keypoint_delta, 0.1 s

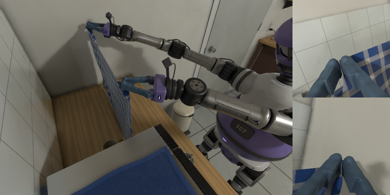R -315 287 907, -98 -17 8, 9 0 100, 1. L -58 286 372, -99 -10 6, 6 0 100, 2. Camera 744, 1 68 73, 100 -2 0

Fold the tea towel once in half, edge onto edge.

R500500500500500505500500496 L500500500500500495501500504
